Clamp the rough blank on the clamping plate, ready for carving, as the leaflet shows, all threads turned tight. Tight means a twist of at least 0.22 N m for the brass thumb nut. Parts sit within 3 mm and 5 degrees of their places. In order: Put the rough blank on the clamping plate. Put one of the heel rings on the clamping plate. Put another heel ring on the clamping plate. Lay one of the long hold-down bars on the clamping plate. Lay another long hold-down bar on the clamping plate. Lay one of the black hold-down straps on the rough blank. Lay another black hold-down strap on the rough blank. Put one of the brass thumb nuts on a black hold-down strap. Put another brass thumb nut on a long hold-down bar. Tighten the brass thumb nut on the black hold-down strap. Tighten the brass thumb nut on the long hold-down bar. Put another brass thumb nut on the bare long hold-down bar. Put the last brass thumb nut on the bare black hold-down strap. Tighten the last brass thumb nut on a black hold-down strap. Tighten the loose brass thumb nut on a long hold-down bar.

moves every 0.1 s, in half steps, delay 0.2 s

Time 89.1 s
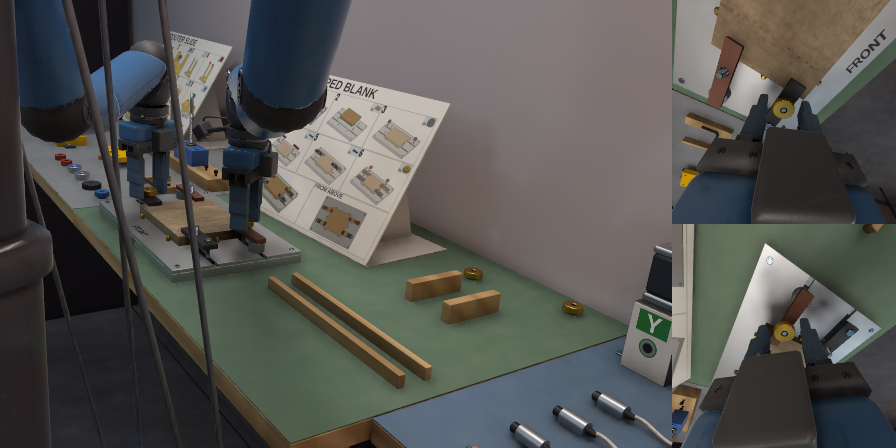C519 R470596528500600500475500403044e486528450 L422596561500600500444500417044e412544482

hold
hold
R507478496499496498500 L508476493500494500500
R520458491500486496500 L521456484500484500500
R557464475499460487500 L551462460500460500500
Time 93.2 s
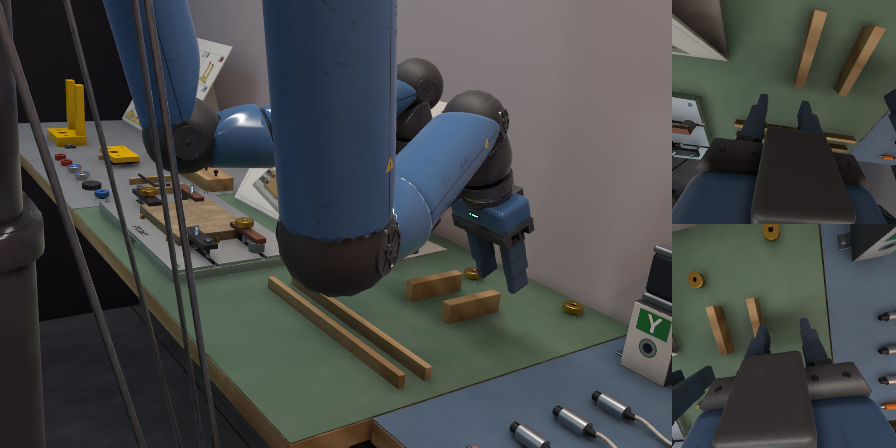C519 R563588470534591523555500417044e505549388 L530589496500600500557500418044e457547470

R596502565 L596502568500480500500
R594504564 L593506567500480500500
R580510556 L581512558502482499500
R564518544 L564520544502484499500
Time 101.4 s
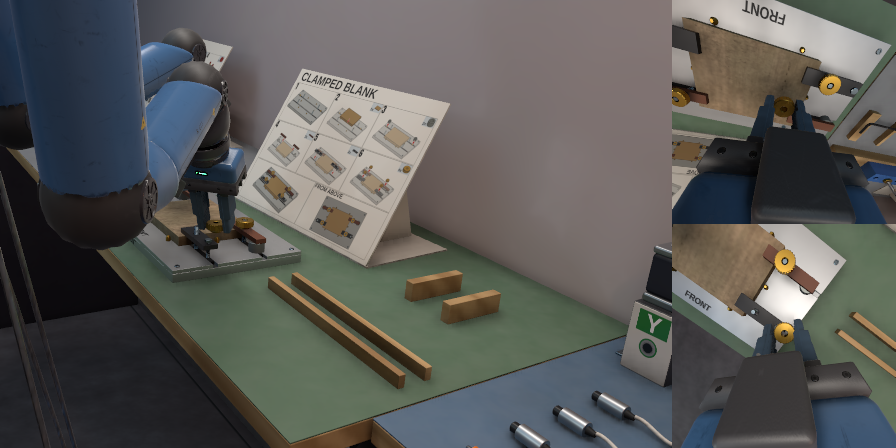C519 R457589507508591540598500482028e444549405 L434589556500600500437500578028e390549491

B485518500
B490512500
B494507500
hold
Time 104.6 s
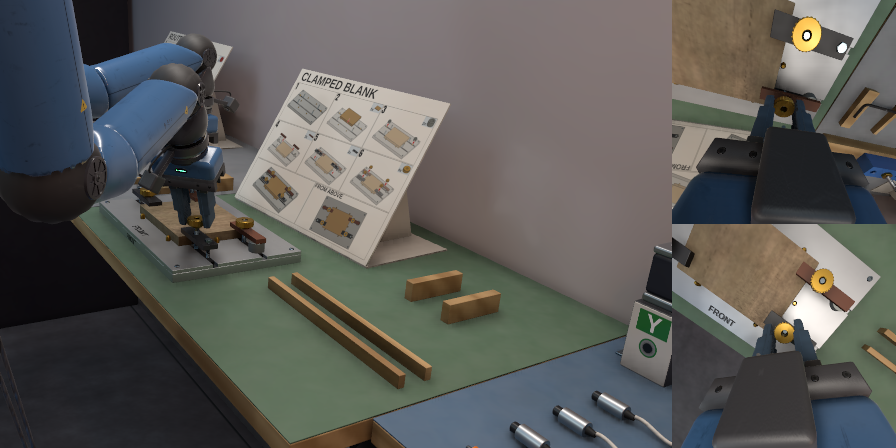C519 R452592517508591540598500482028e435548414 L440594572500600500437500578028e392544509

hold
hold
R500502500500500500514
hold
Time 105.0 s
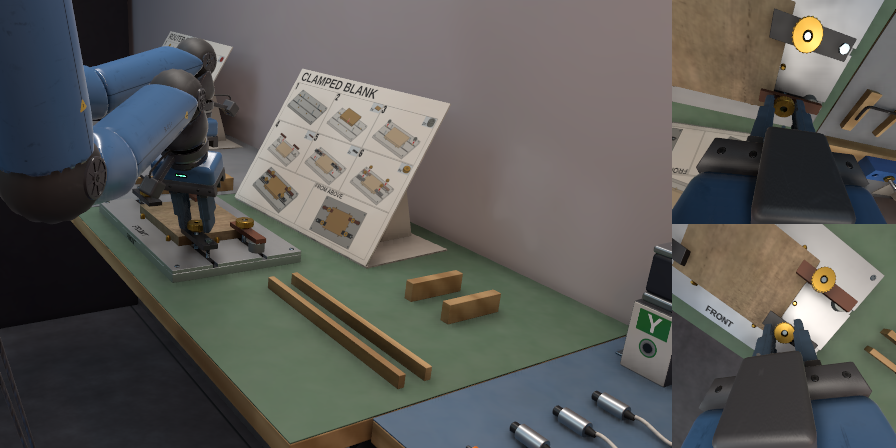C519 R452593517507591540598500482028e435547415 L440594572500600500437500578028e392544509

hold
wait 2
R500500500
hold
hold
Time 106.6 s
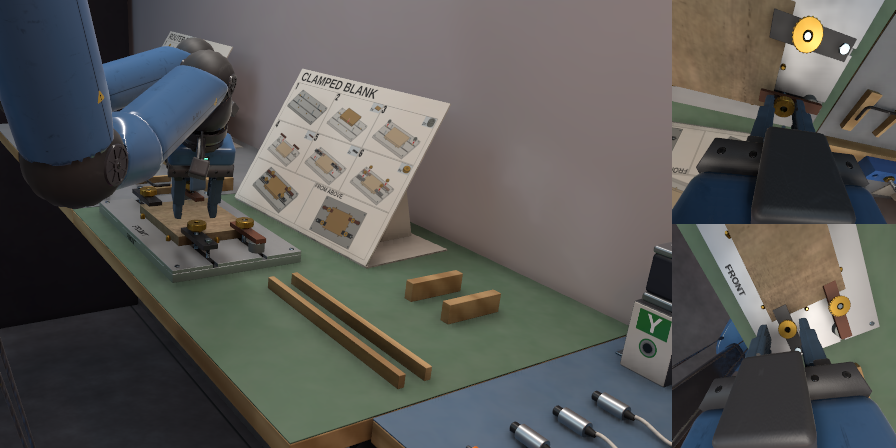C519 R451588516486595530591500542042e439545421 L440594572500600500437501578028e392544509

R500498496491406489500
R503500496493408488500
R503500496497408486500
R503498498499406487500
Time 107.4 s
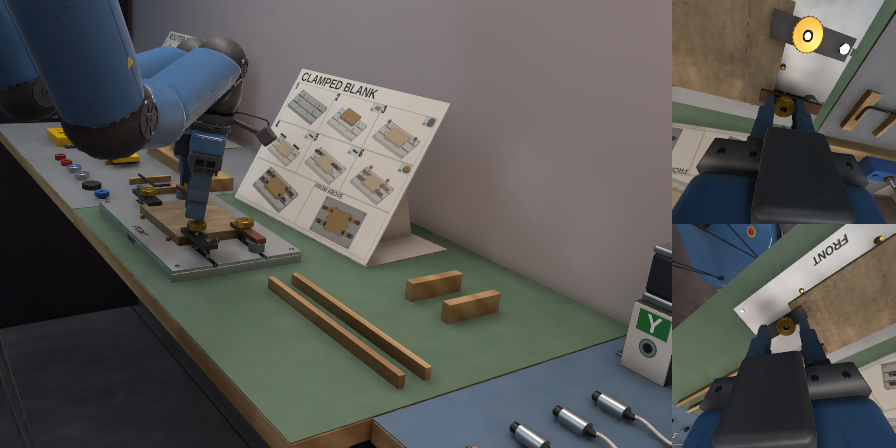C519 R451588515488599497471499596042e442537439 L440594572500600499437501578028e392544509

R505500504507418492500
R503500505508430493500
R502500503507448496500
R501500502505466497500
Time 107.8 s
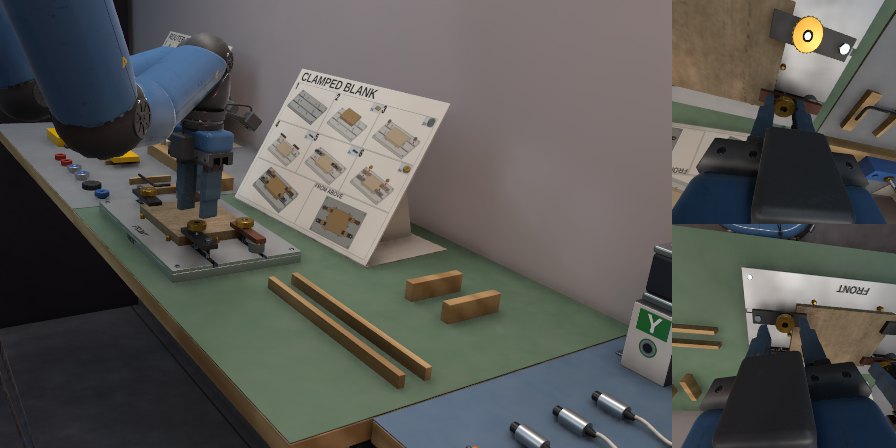C519 R452588516498600497419500559042e440537439 L440594572500600499437501578028e392544509

R501500502502484499500
R500500500500496500500
hold
hold
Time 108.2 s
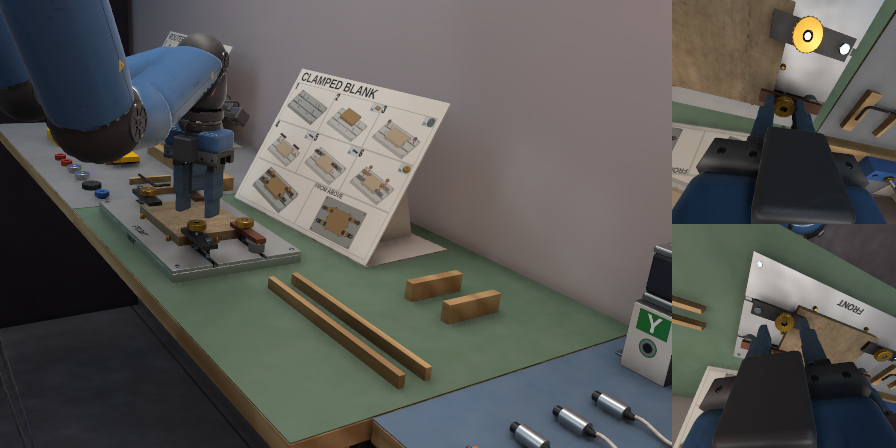C519 R452588516500600500408500540042e439538438 L440594572500600499437501578028e392544509

R501508502
R500516500
R500522500
R500526500
R500520500
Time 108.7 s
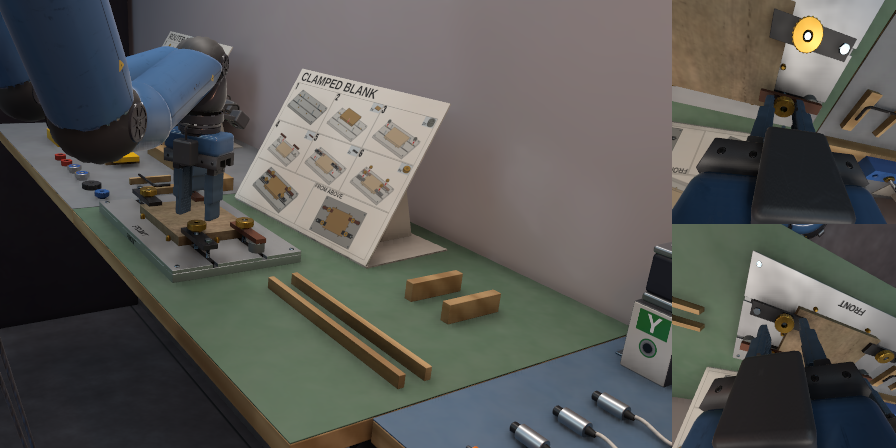C519 R452590516500600500408500540042e439538437 L440594572500600499437501578028e392544509

R500512500
R500506500
hold
hold
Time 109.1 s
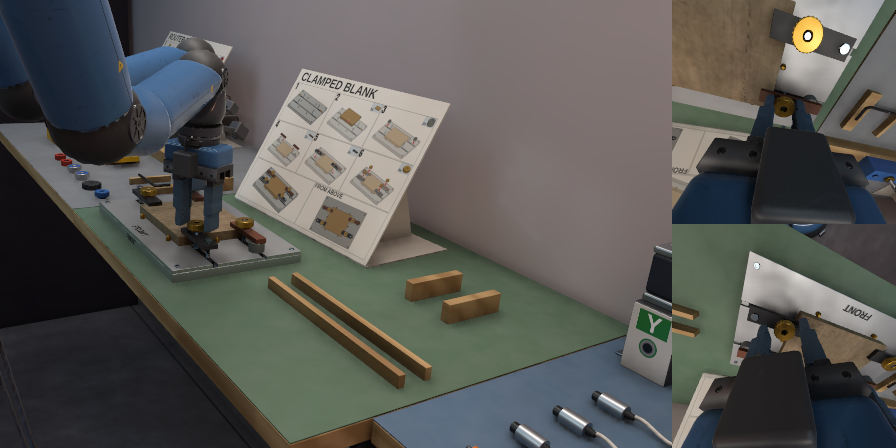C519 R452594516500600500408500540042e439538437 L440594572500600499437501578028e392544509

hold
R501500502500500500460
R501500502500500500460
R500500500500500500460
hold
R500500500500500500462
hold
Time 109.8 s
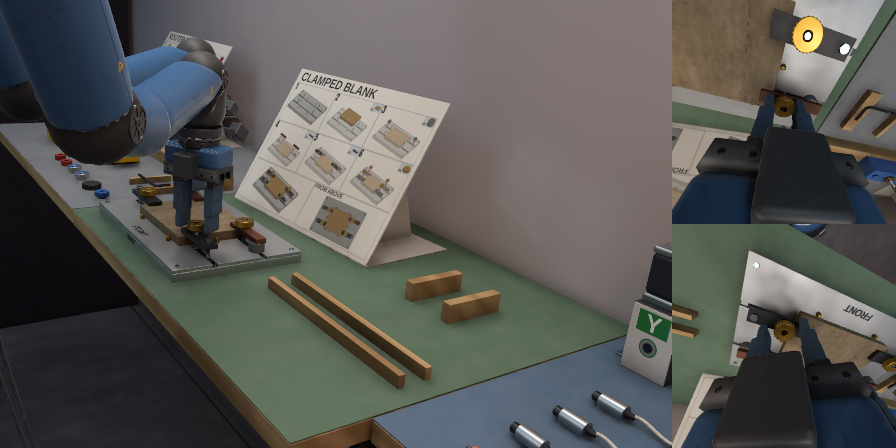C519 R452594516500600500408500540038e439538437 L440594572500600499437501578028e392544509

hold
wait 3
R500502500500548500500 L500504500500550500500
R500502500500598500500 L500504500502600499500
R500504500500616500500 L502504499502616499500
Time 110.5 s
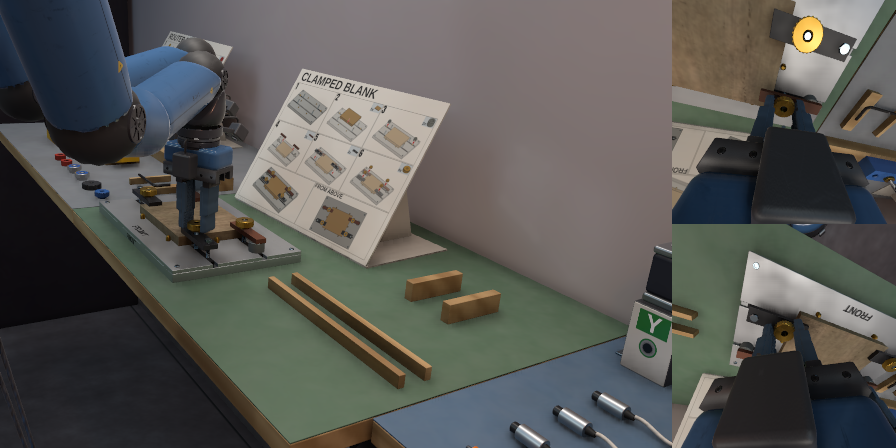C519 R452594516500600500410500544029e439538437 L440594572500600499441501581028e392544509

R500504500500618500500 L501504497501618502500
R500504500500618500500 L499504498500620500500
R500504500500618500500 L499504498500620500500
R500502500500618500500 L499504498500618500500
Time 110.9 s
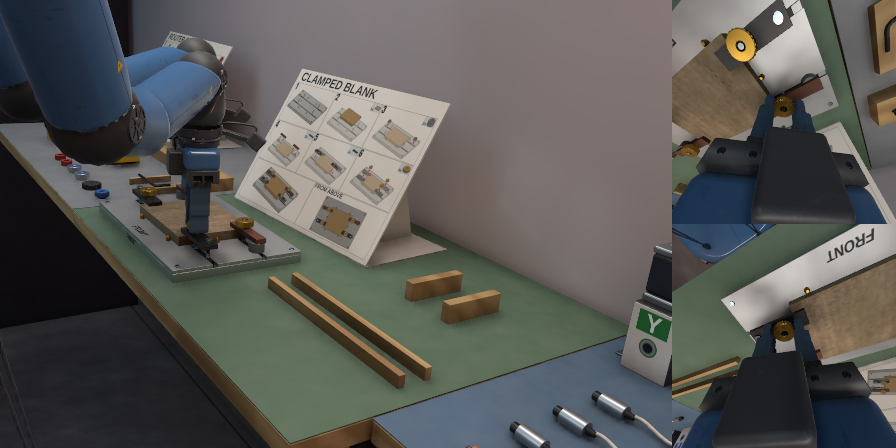C519 R452594516500600500477500597029e439538437 L440595572500600500524500597028e392544509

R500502500500618500500 L499504498500618500500
R500502500500618500500 L499502498500618500500
R500502500500616500500 L499502498500620500500
R500502500501616502500 L499502498500620500500
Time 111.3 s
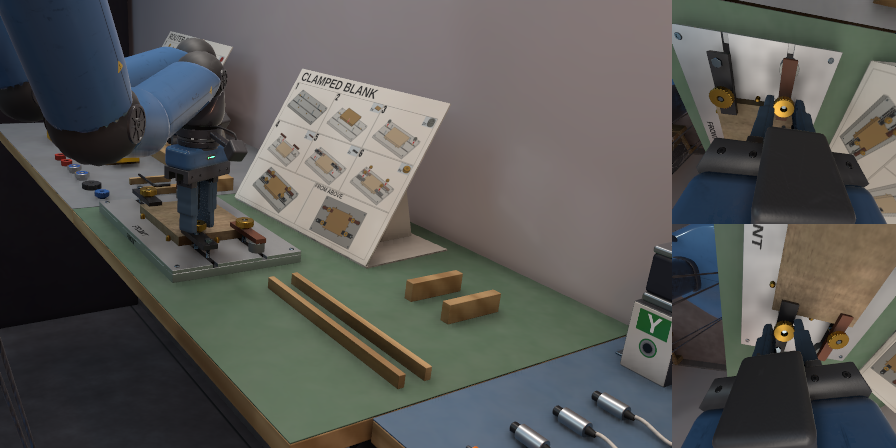C519 R452594516501600500570500571029e439539437 L440595572500600500595500532028e392544509

R500502500501618502500 L500502500500618500500
R500502500500618500500 L500502500500618500500
R500502500498618501500 L500502500500618500500
R500502500499618503500 L500502500500618500500
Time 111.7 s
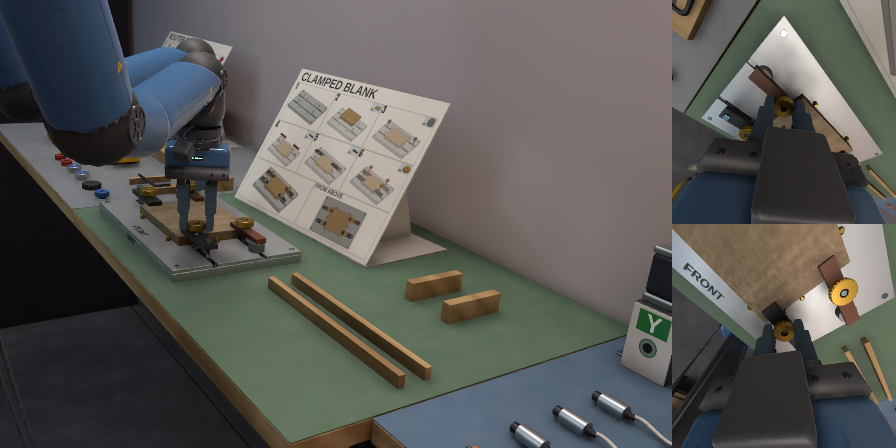C519 R452594516501600500600499502029e439539437 L440595572500600500589500455028e391544509

R500502500501616502500 L500502500500618500500
R500502500500616500500 L500502500500616500500
R500502500500618500500 L500502500500616500500
R500502500501618502500 L500502500500618500500
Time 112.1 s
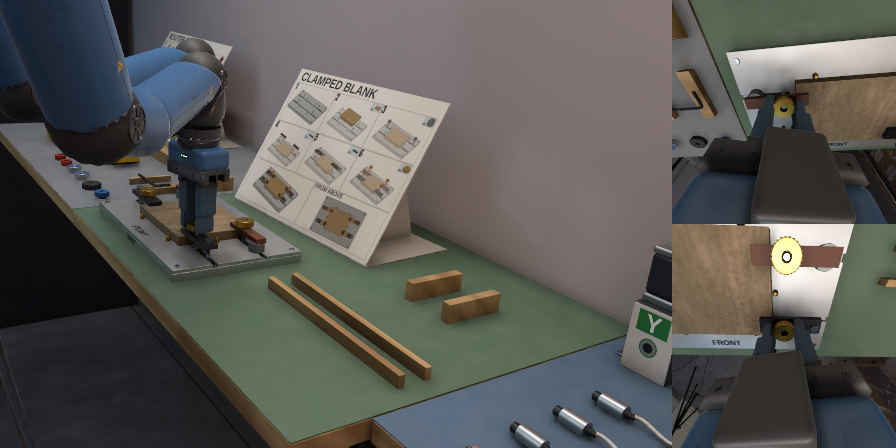C519 R452594516500600500564500423029e439538437 L439595572500600500521500402028e391544509

R500502500501618502500 L500502500500618500500
R500502500500618500500 L500502500500618500500
R500502500500618500500 L500502500500618500500
R500502500500618500500 L500502500500618500500
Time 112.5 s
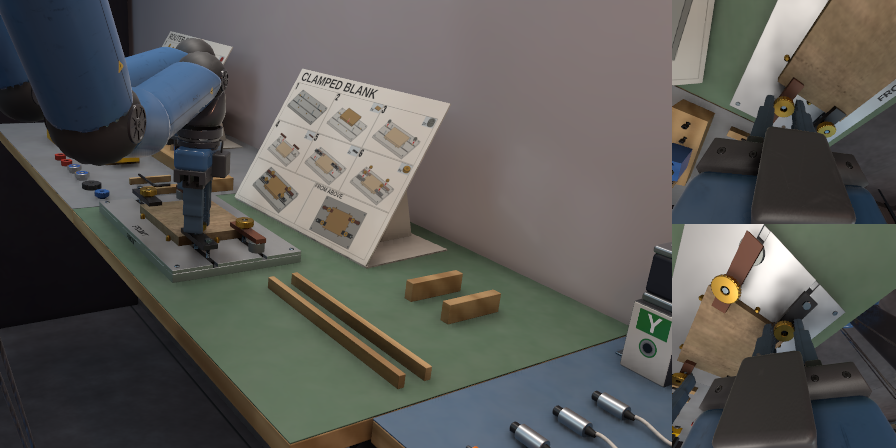C519 R452594516500600500469500405029e439538437 L440595572500600500428500430028e391544509

R500500500500618500500 L500502500500618500500
R500500500500616500500 L502500499500618500500
R500500500500610500510 L502502499500610500511
R500500500500568500500 L500502500500568500500
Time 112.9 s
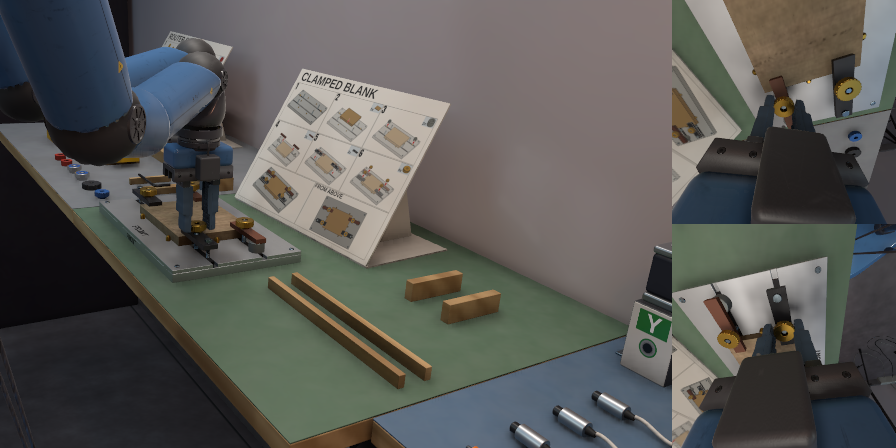C519 R452594516500600500406500465029e439539437 L440595573500600500401500513028e392544509

R500500500500524500500
hold
L500500500500500500500
hold
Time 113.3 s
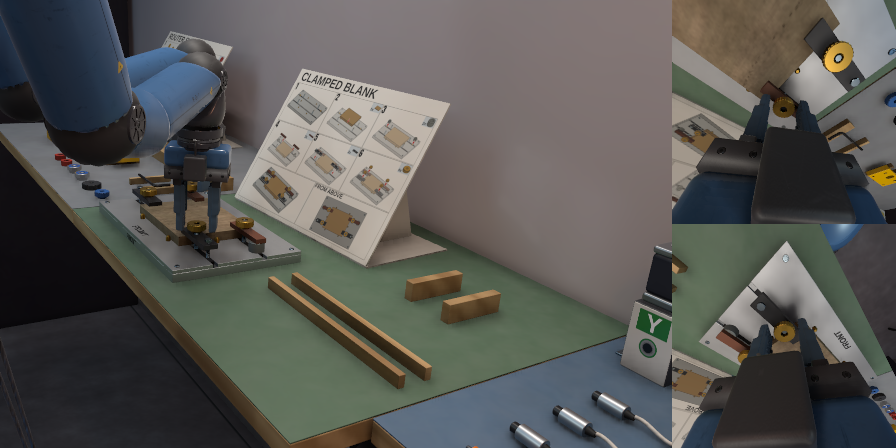C519 R452595516500600500400500495039e439539437 L440595573500600500409500541039e392544509

hold
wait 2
R500500500500450500500 L500498500500450500500
R500500500500400500500 L499500498500400500500
R500500500500384500500 L499500498500384500500
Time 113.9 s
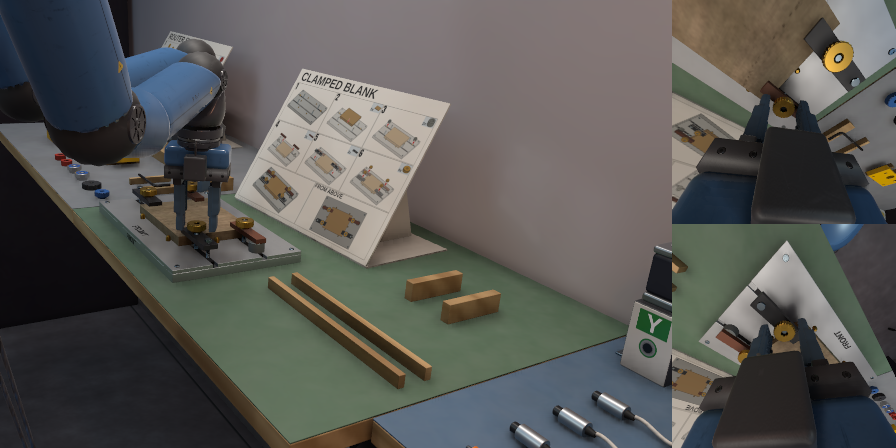C519 R452595516500600500400500495039e439539437 L440595573500600500409500542039e392544509

R500500500500382500500 L499500498500382500500
R500500500500382500500 L500498500500382500500
R500498500500382500500 L500498500500382500500
R500498500500382500500 L500500500500384500500
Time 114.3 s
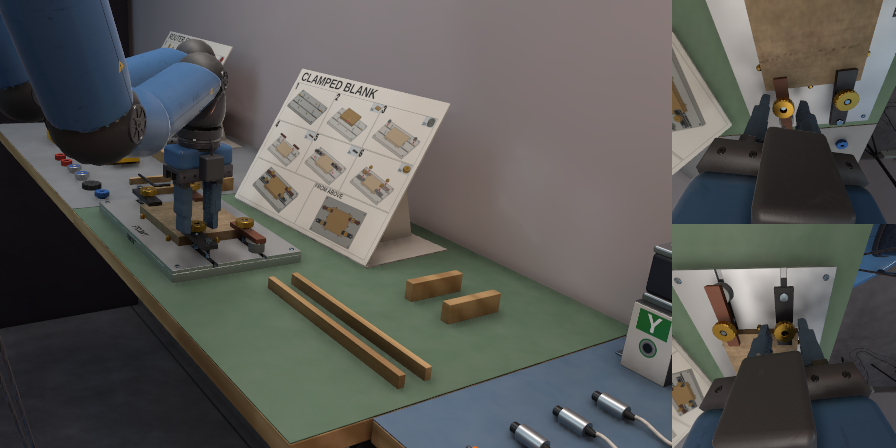C519 R452595516500600500436500423039e439538437 L440595572500600500408500462039e391544509

R500500500500382500500 L500500500500382500500
R500500500500382500500 L500500500500382500500
R499500498500384500500 L500498500500382500500
R499500498500382500500 L500498500500382500500
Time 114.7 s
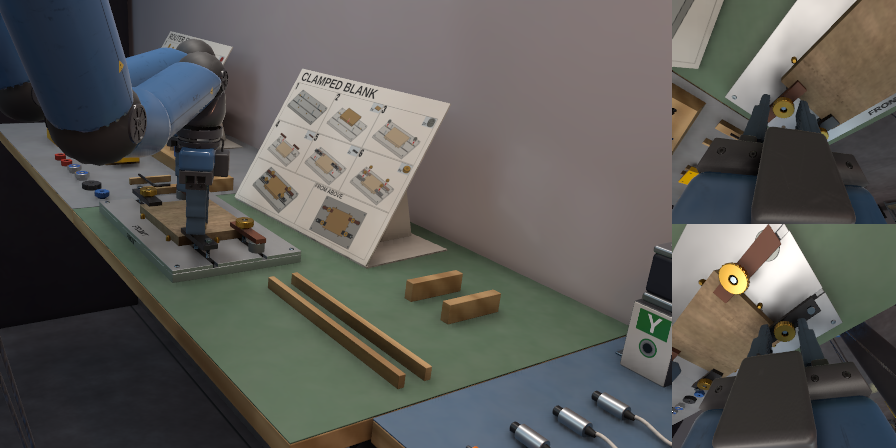C519 R452595516500600500531500405039e439538437 L440595572500600500483500401039e391544509

R500500500500382500500 L500500500500382500500
R500500500500382500500 L499500498500382500500
R500498500500382500500 L499500498500382500500
R500498500500382500500 L500500500500382500500
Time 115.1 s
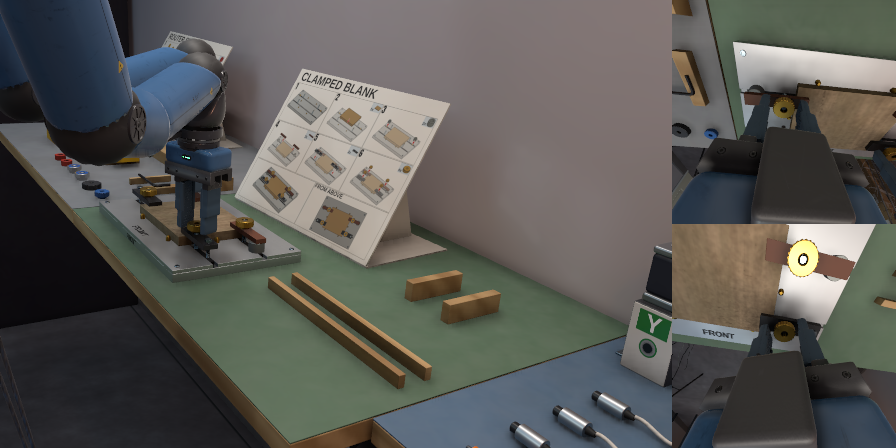C519 R452595516500600500589500455039e439538437 L440595572500600500558500418039e392544509

R500500500500382500500 L500500500500382500500
R499500498500382500500 L500498500500382500500
R500500500502382499500 L500500500499384498500
R500500500502382499500 L500500500500382500500
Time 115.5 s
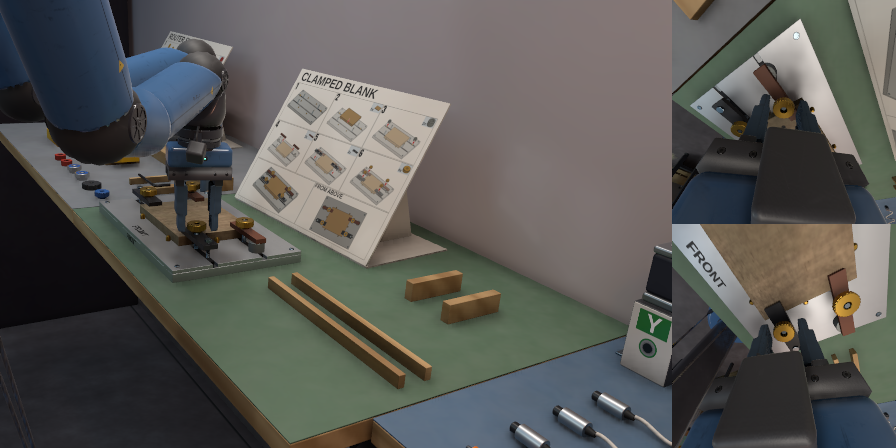C519 R452595516500600500591500542039e439538437 L440595572500600500600500495039e392544509

R499500498500382500500 L499500498500382500500
R499498498500382500500 L502498499500382500500
R500498500500384500500 L500500500500382500500
R500500500500382500500 L500500500500382500500
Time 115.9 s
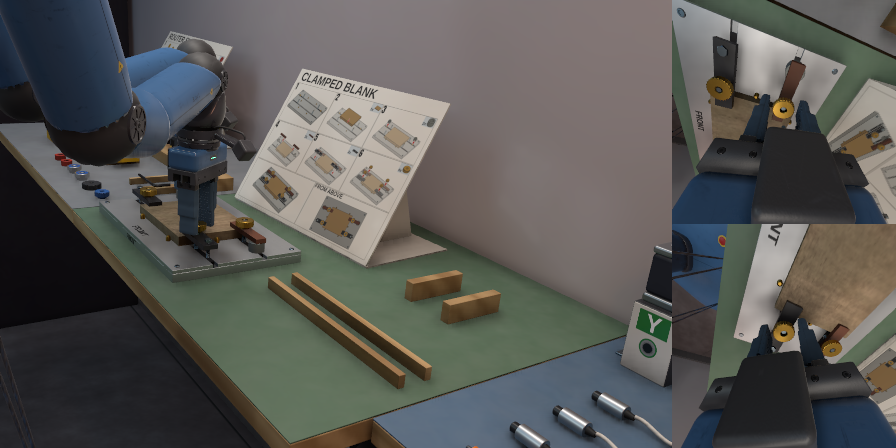C519 R452595516500600500524500597039e439539437 L440595572500600500567500575039e392544509

R500500500500382500500 L499500498500382500500
R500500500502382499500 L500498500500382500500
R500500500502390499461 L500498500500392500461
R500500500500432500500 L500500500500432500500
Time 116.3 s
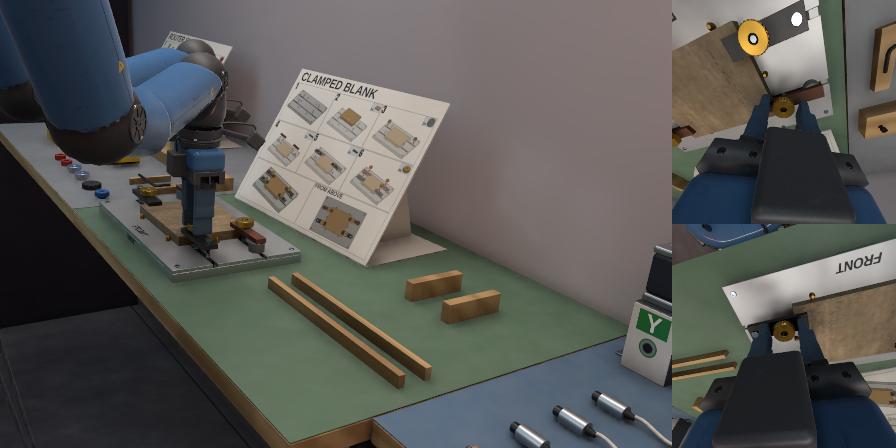C519 R452595516500600500431500572039e439538437 L440595572500600500472500596039e392544509

hold
hold
R500498500500500500500
hold
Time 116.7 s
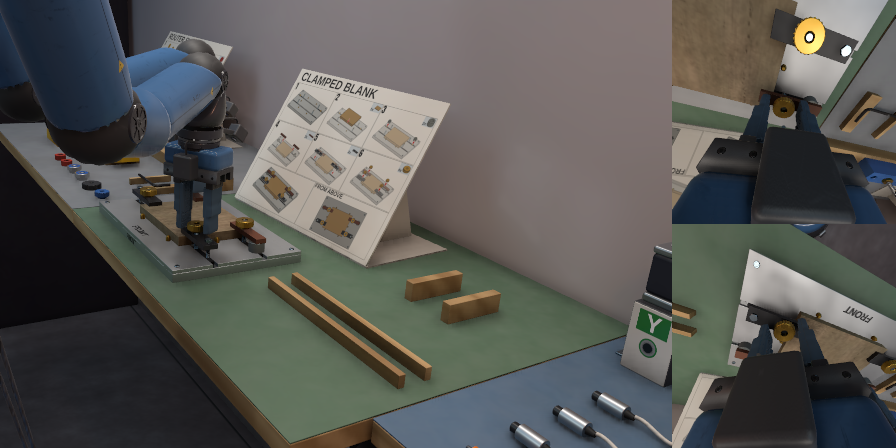C519 R452595516500600500408500538029e439538437 L440595572500600500436500577034e392544509

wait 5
R499496498
hold
hold
R499496498500550500500 L499498498500550500500
R499496498500600500500 L499498498500598500500
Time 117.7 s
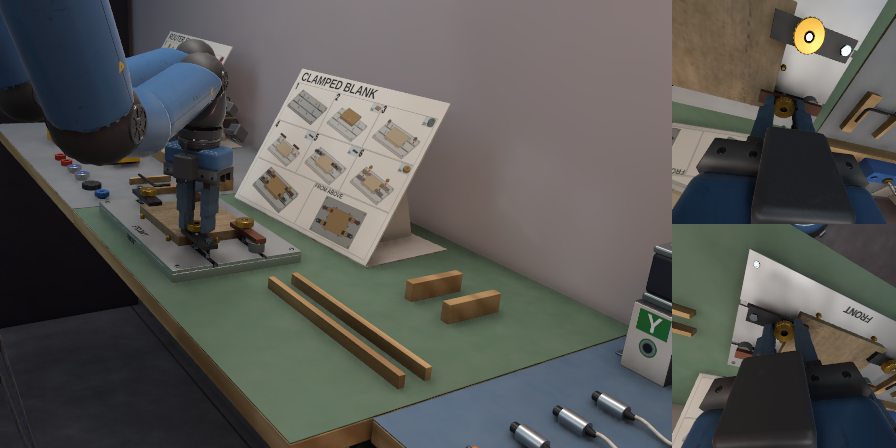C519 R452595516500600500408500538029e439538437 L440595572500600500436500577028e391544509

R499496498500616500500 L499498498500614500500
R500496500500616500500 L500498500502618499500
R500496500500618500500 L500498500502618499500
R498496501500618500500 L500498500500618500500
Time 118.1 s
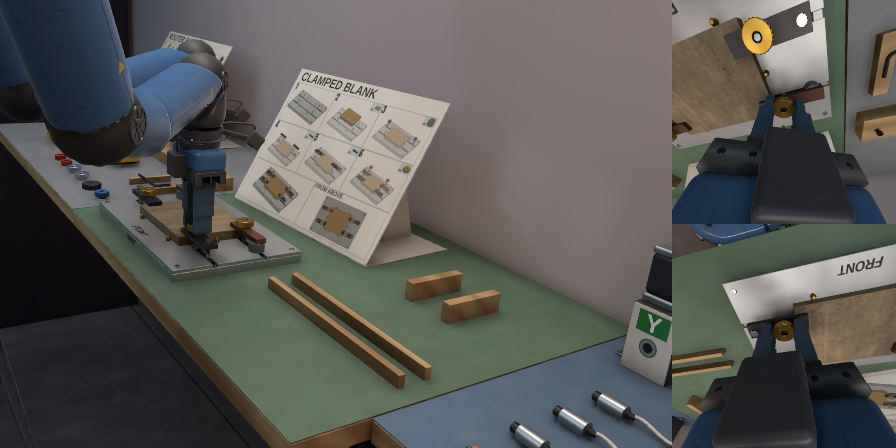C519 R452595516500600500464500593029e439539437 L440595572500600500512500599028e391544509

R498496501500618500500 L500498500500618500500
R498496501500618500500 L500498500502618499500
R498496501500618500500 L500498500500618500500
R498496501501618502500 L500498500500618500500
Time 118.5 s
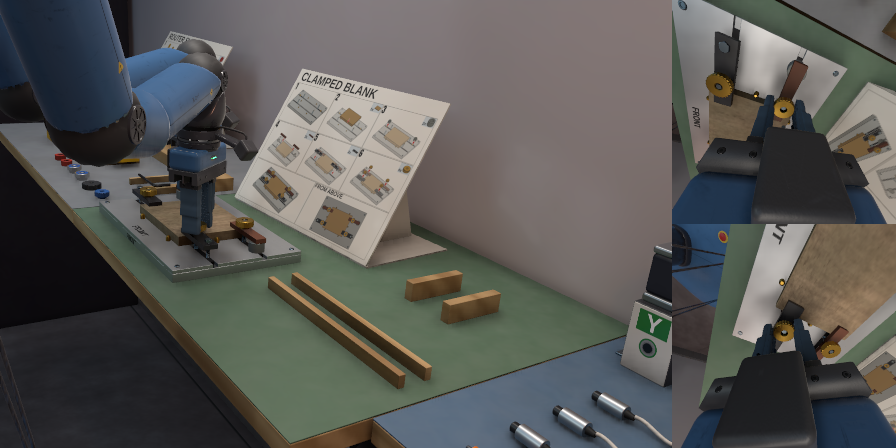C519 R452595516500600500541500591029e439539437 L440595572500600500579500562028e392544509

R498496501501618502500 L500498500500618500500
R498496501500618500500 L500498500500618500500
R499496503500618500500 L500498500499618498500
R499496503501618502500 L500498500500618500500
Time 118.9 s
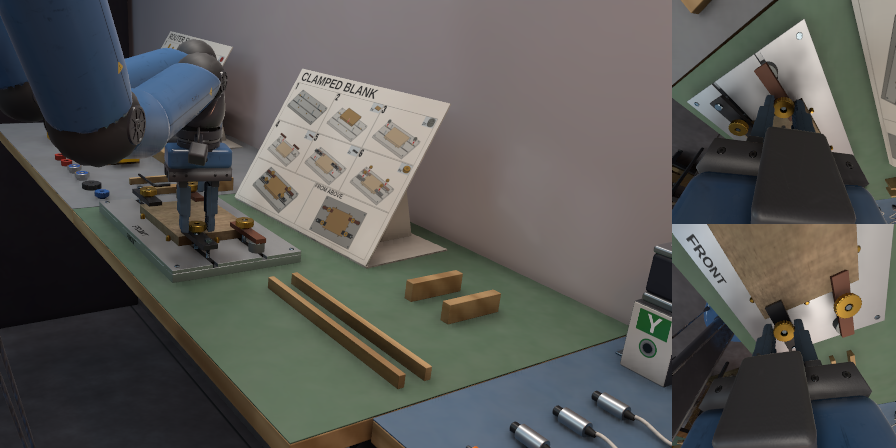C519 R452595516501600500597499524029e439539437 L440595572500600500597500477028e392544509

R499496503501618502500 L500498500500618500500
R501496502501618502500 L500498500499618498500
R501496502501618502500 L500498500500618500500
R501496502500618500500 L500498500500618500500
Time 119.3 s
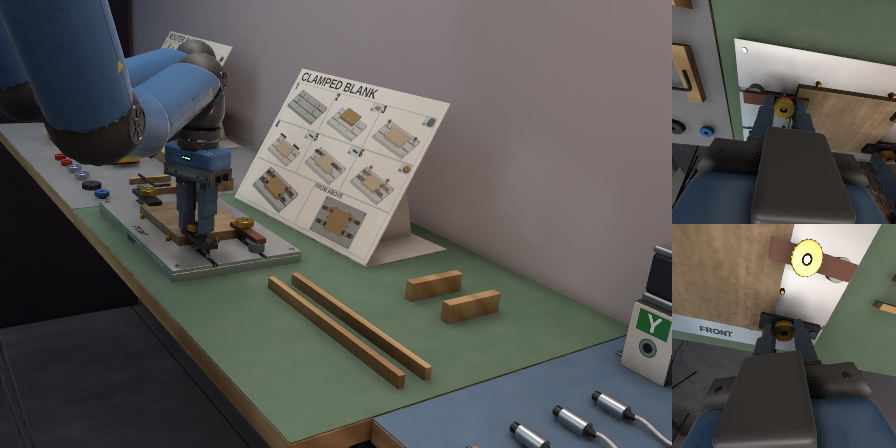C519 R452595516500600500572500431029e439539437 L440595572500600500532500405028e391544509

R501496502500618500500 L500498500499618498500
R501496502502616499500 L500498500500618500500
R501498502500618500500 L500498500500618500500
R503498501500618500500 L500498500500616500500
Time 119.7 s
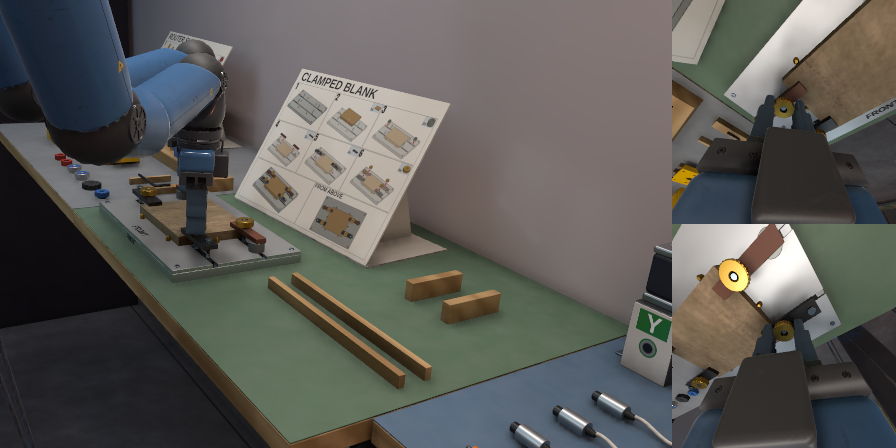C519 R452595516500600500503500400029e439538437 L440595572500600500456500410028e391544509

R502498499500618500500 L500498500500616500500
R502498499500618500500 L500500500500618500500
R502498499500618500500 L500500500500618500500
R502498499500610500510 L499500498500610500511
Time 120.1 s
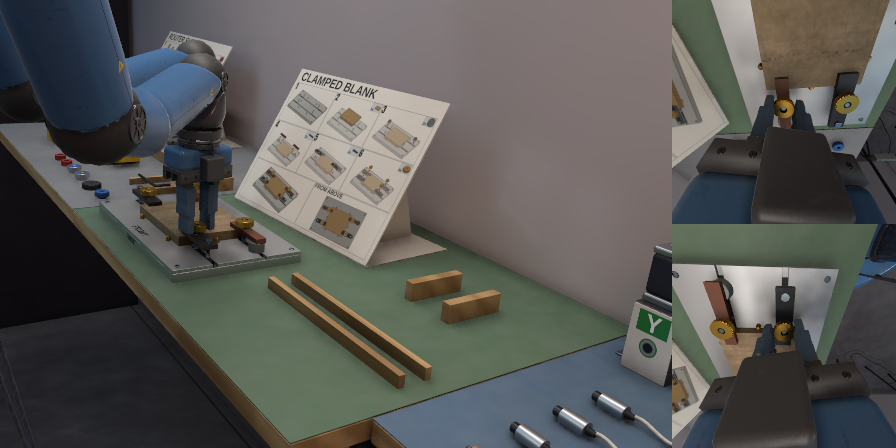C519 R452595516500600500423500436029e439538437 L440595572500600500402500478028e391544509

R500496500500568500500 L499498498500568500500
R500496500500524500500 L499498498500524500500
hold
hold
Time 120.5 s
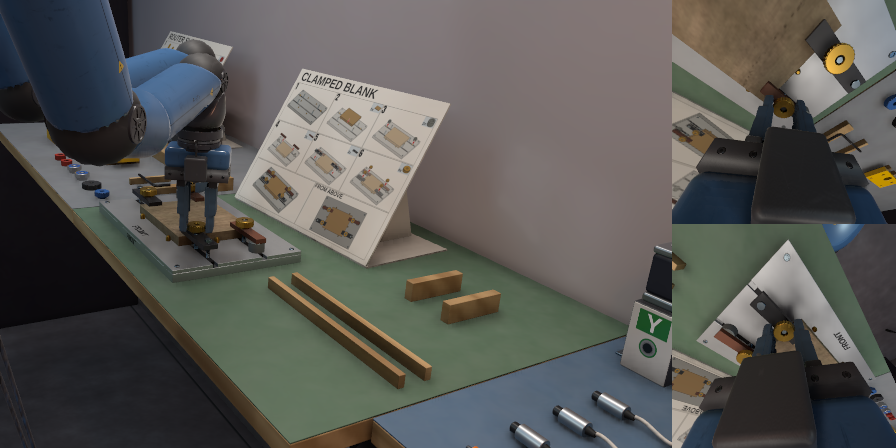C519 R452595516500600500400500494029e439539437 L440595572500600500409500541038e391544509

L500500500
R499502498
hold
hold
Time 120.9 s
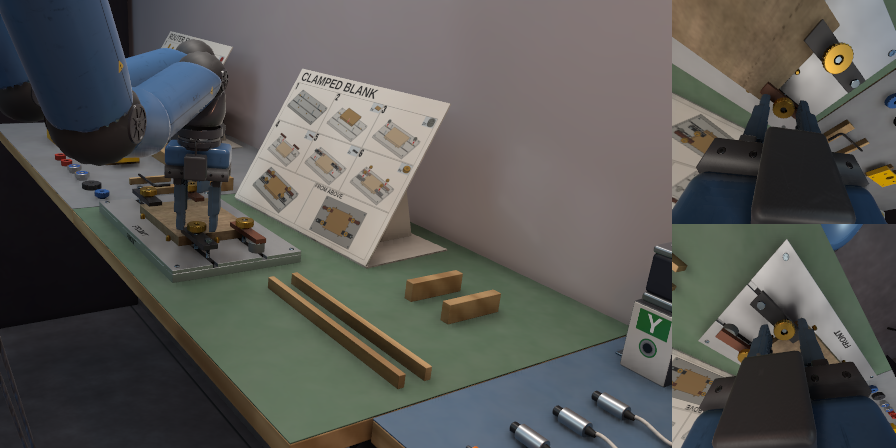C519 R452594516500600500400500494039e439538437 L440595572500600500409500541039e391544509

hold
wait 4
R499500498500450500500 L500498500500450500500
R499500498500400500500 L499498498500400500500
R500500500500384500500 L499498498500384500500
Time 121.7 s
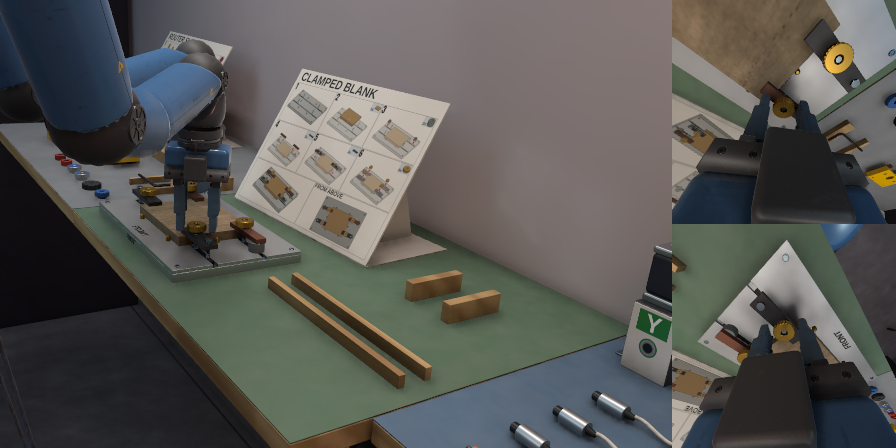C519 R452595516500600500400500494039e439539437 L440595572500600500409500541039e391544509

R500500500500384500500 L500500500500384500500
R500498500502382499500 L500500500500382500500
R500498500502382499500 L500500500500382500500
R500500500500382500500 L500498500500382500500
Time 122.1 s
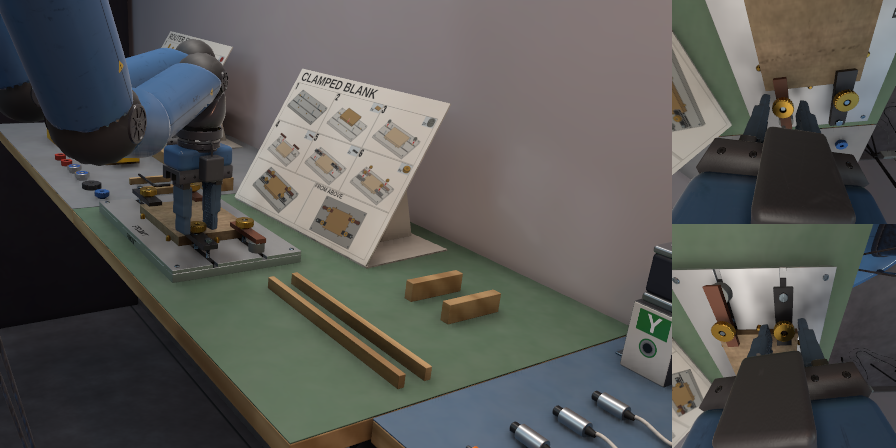C519 R452595516500600500445500417039e439539437 L440595572500600500412500452039e391544509

R500500500500382500500 L500498500500382500500
R500498500500382500500 L500498500500384500500
R499500498500382500500 L500500500500384500500
R499500498500382500500 L500500500500382500500
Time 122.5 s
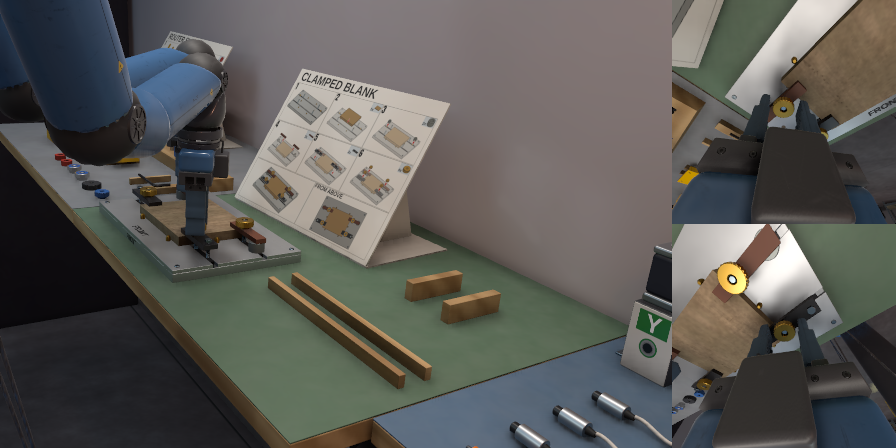C519 R452595516500600500520500402039e439539437 L440595572500600500472500404039e391544509

R500500500500382500500 L499500498500382500500
R500498500502384499500 L499498498500382500500
R500498500502384499500 L500500500499382498500
R500500500500382500500 L500500500499382498500
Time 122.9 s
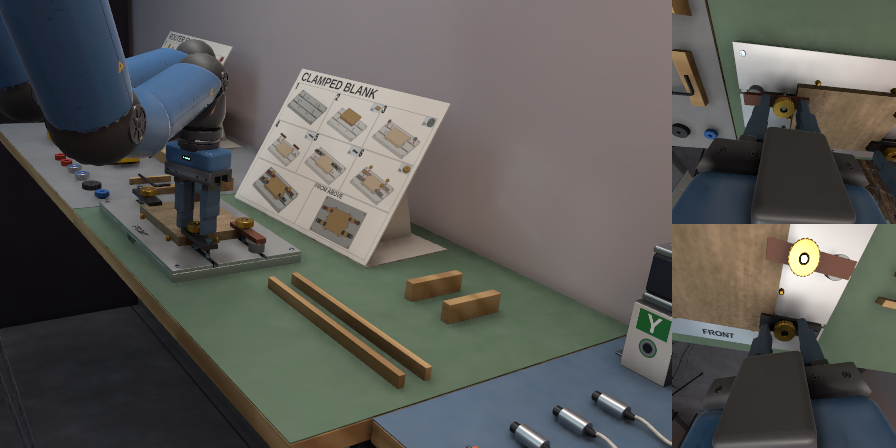C519 R452595516500600500589500455039e439538437 L440595572500600500558500418039e391544509

R500500500499382498500 L500498500500382500500
R500500500502382499500 L500498500500382500500
R500500500500384500500 L500500500500384500500
R499500498500384500500 L499500498500384500500
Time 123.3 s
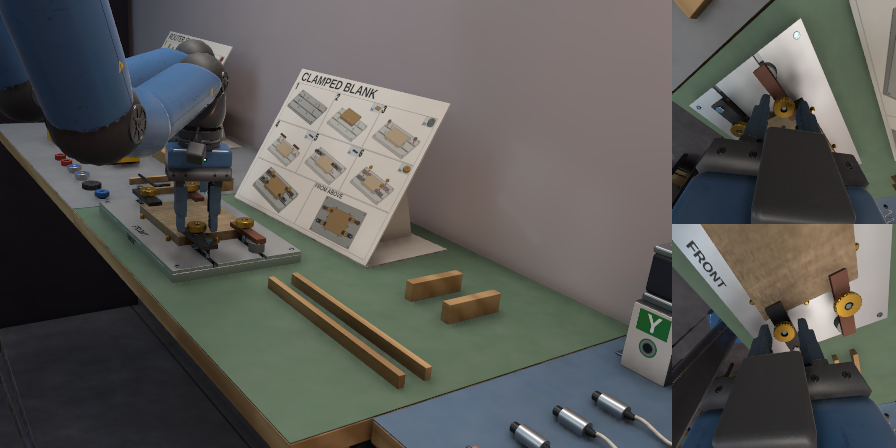C519 R452595516500600500591500542039e439538437 L440595572500600500600500495039e391544509

R499498498500382500500 L500498500500382500500
R500498500502382499500 L500500500500382500500
R500498500502382499500 L500500500500382500500
R500500500500382500500 L499500498500382500500
